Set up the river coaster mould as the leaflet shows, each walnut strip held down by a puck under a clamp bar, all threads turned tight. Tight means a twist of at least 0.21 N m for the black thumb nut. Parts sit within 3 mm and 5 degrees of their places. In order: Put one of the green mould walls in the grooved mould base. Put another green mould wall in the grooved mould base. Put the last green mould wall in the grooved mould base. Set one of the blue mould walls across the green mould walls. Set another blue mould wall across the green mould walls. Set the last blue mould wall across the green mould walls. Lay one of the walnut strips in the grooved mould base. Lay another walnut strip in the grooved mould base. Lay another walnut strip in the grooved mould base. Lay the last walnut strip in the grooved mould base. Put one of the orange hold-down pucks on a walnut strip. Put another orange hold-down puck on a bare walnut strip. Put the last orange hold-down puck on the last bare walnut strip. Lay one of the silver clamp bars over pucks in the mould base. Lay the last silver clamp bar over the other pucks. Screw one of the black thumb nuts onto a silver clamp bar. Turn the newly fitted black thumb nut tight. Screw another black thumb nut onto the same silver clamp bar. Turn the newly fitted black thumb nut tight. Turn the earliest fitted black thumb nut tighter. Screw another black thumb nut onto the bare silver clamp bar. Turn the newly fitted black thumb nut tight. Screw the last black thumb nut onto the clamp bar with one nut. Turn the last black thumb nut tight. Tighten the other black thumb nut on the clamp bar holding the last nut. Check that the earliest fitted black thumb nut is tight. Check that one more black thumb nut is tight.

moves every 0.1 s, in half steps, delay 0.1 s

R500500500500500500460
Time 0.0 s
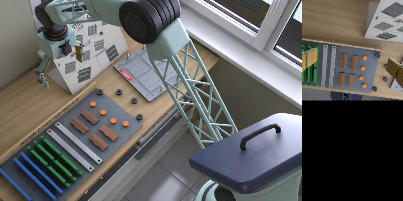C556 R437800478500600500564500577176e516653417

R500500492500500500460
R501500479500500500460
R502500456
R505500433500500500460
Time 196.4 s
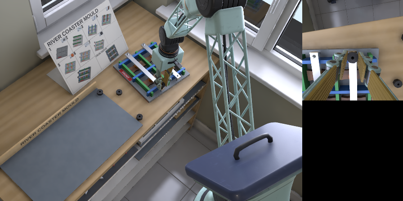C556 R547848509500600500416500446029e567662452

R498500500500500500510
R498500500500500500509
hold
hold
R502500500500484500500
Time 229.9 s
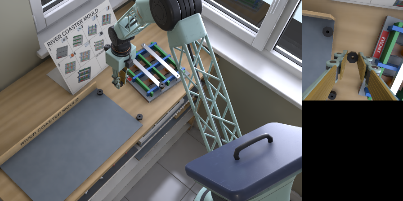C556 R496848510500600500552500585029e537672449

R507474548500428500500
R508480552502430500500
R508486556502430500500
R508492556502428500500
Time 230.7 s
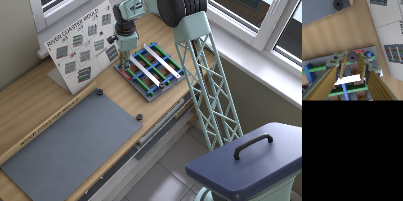C556 R499842533500600499451501587029e542678458

R508502556502428500500
R508500556502428502500
R508500556502430502500
R507502558502430502500
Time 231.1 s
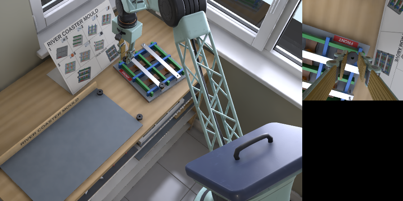C556 R500842543500600499417501555029e543682463

R508502556502432502500
R509504549502436502500
R505506540502446502500
R503508532504458499500
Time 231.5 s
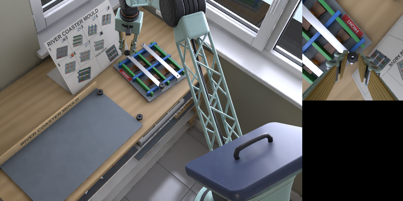C556 R502842554500600499401500510029e544689469

R505512521504470499500
R503510512502480500500
hold
R500502500
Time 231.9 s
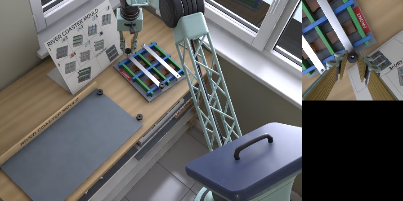C556 R502845558500600499401500490029e544692471

R500500498502500502500
R500500500
R500500500500500500500
hold
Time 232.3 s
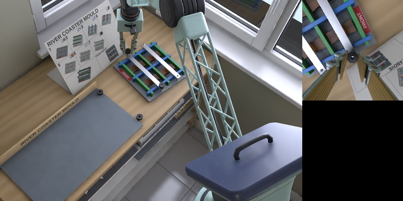C556 R502845558500600500401500490029e544692471

hold
R500502500
R500506500
R500510500
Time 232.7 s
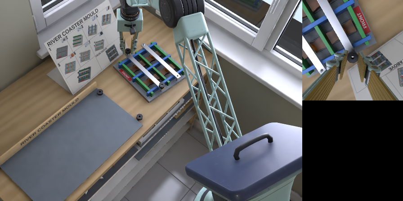C556 R502845558500600500401500490029e544692471

R500510500
R500510500
R500508500
hold
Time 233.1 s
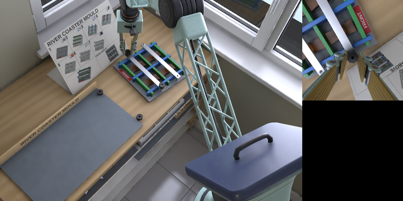C556 R502847558500600500401500490029e544693472

hold
R500502500500534500500
R500502500500566500500
R500502500500580500500
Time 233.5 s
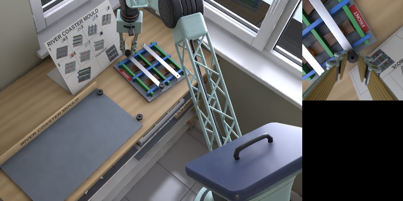C556 R502847558500600500401500513029e544693472

R500502500500582500500
R500502500500582500500
R500502500500580500500
R500502500500580500500
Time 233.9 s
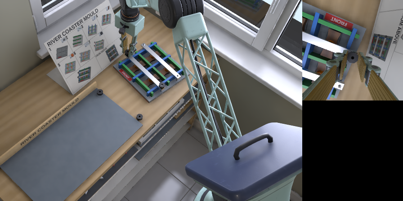C556 R502847558500600500421500562029e544694472

R500502500500582500500
R500502500500582500500
R500502500500580500500
R500502500500580500500
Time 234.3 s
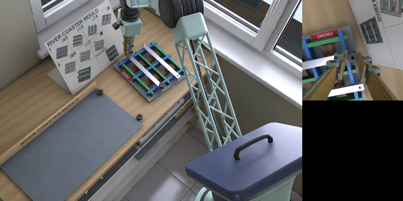C556 R502847558500600500477500597029e544693472

R500502500500582500500
R500502500500582500500
R500502500500580500500
R500502500500580500500
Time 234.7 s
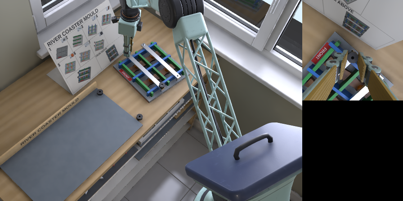C556 R502847558500600500536500593029e544693472

R500502500500580500500
R500502500500580500500
R500502500500582500500
R500502500500582500500
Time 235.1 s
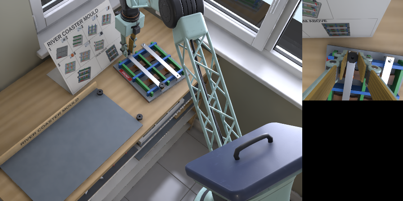C556 R502847558500600500583500556029e544693472

R500502502500580500500
R500502502500580500500
R500502502500582500500
R500502500500582500500
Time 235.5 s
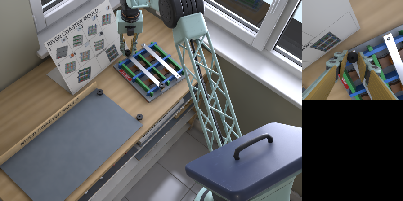C556 R502847558500600500600500507029e544693472

R500502502500580500500
R500502502500580500500
R500502502500580500500
R500502502500580500500
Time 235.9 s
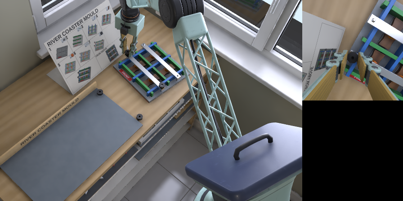C556 R502847558500600500586500449029e544693472

R500502502500582500500
R500502502500582500500
R500502502500580500500
R500502500500580500500
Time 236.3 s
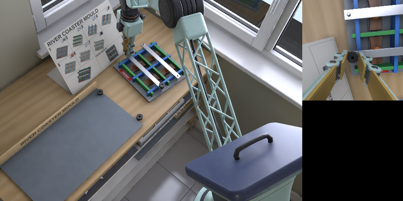C556 R502847558500600500535500406029e544693472

R500502500500582500500
R500502500500582500500
R502502502500580500500
R502502500500580500500
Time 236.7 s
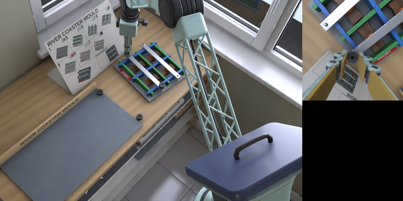C556 R502847558500600500476500403029e544693472

R502502500500580500500
R500502500500582500500
R500502500500572500500
R500502500500540500500
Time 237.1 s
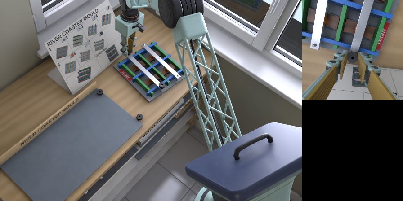C556 R502847558500600500427500432029e544693472

R502502500500512500500
hold
hold
R500502500500500500510
R500502500500500500509
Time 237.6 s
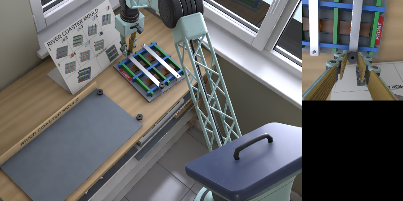C556 R502847558500600500423500436029e544693472

hold
hold
R500500500500488500500
R500500500500458500500
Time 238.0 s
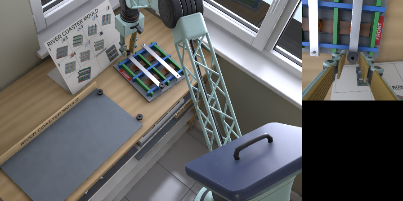C556 R502848558500600500423500436038e544693472

R500500500500430500500
R500500500500418500500
R500500500500416500500
R500500500500416500500
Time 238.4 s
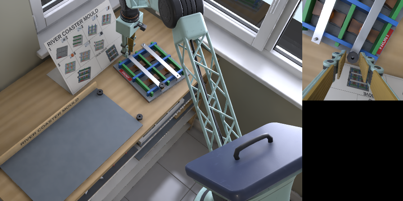C556 R502848558500600500464500407038e544693472

R500500500500418500500
R500500500500418500500
R500500500500418500500
R500500500500418500500
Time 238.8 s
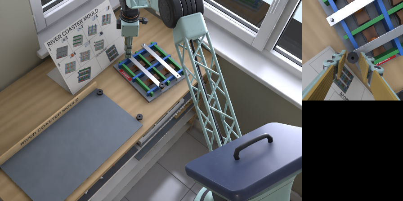C556 R502848558500600500525501403038e544693472

R500500500500418500500
R500500500500418500500
R500500500500418500500
R500500500500416500500
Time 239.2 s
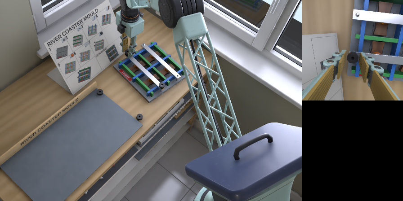C556 R502848558500600500571501429038e544693472

R500500500500416498500
R502500500500418498500
R500500500500418500500
R500500500500418500500
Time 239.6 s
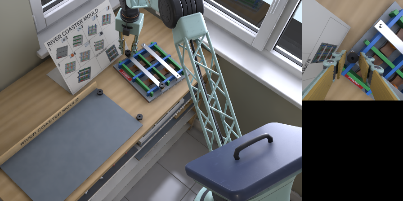C556 R502848558500600500599500483038e544694472

R500500500500418500500
R500500500500418500500
R500500500500418500500
R500500500500418500500
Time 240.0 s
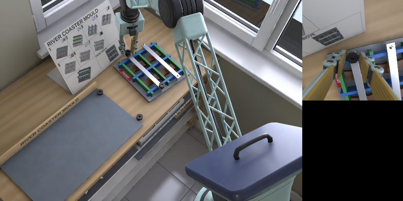C556 R502848558500600500590500543038e544693472

R500500500500418500500
R500500500500416500500
R500500500500416500500
R500500500500418500500
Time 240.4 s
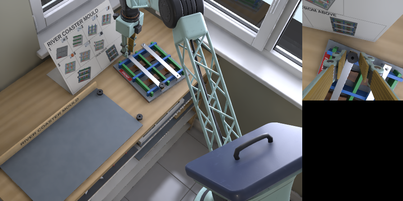C556 R502848558500600500541500591038e544694472

R500500500500418500500
R500500500500418500500
R500500500500418500500
R500500500500418500500
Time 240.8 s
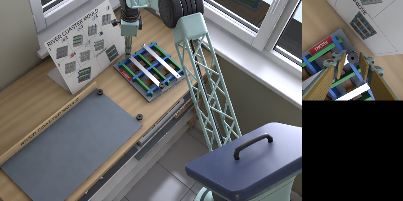C556 R502848558500600500482500598038e544694472

R500500500500418500500
R500500500500418500500
R500500500500416500500
R500500502500416500500
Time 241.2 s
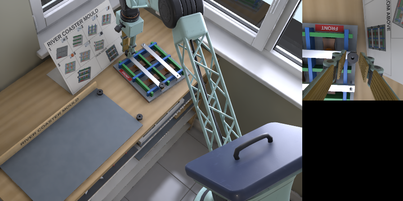C556 R502848558500600500434500575038e544694472

R500500500500418500500
R500500500500418500500
R500500500500436500500
R500502500500468500500
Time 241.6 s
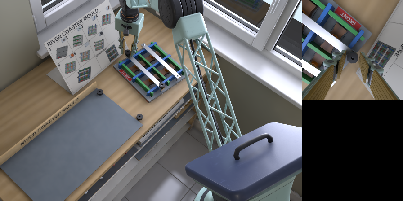C556 R502848558500600500401500516038e544694472

R500500500
hold
hold
R500500500500502500485
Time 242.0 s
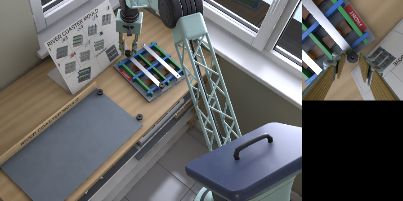C556 R502848558500600500400500509038e544694472

hold
R500500500500500500500
hold
hold
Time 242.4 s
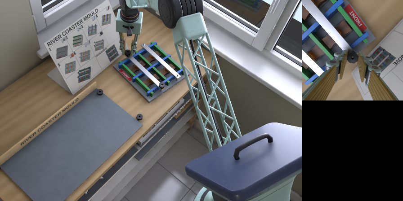C556 R502848558500600500400500509029e544694472

hold
R500500500500518500492
R500500500500550500500
R500500500500576500500
R500500500500584500500
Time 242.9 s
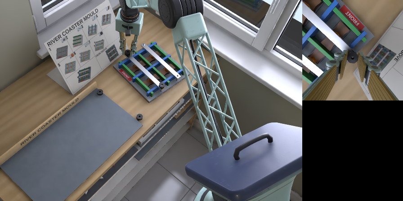C556 R502848558500600500406500533029e544694472

R500500500500582500500
R500500500500582500500
R500500500500582500500
R500500500500582500500
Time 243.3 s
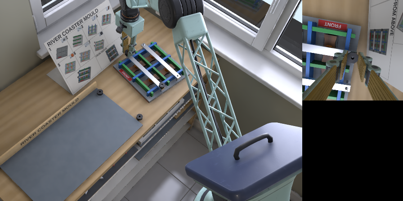C556 R502848558500600500442500581029e544694472

R500500500500584500500
R500500500500584500500
R500500500500582500500
R500500500500582500500
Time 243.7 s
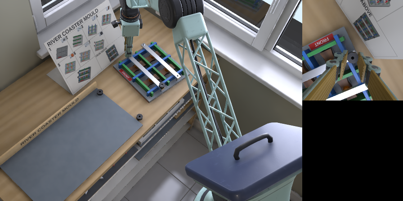C556 R502848558500600500500500600029e544694472

R500500500500584500500
R500500500500584500500
R500500500500582500500
R500500500500582500500
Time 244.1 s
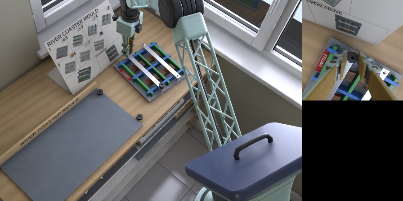C556 R502848558500600500558500581029e544694472

R500500500500582500500
R500500500500584500500
R500500500500584500500
R500500500500582500500
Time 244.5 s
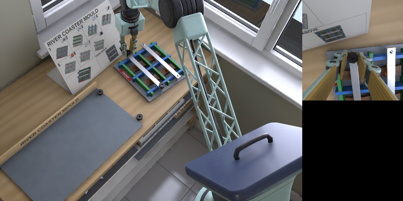C556 R502848558500600500594500533029e544693472

R500500502500582500500
R500500502500582500500
R500500502500584500500
R500500500500584500500
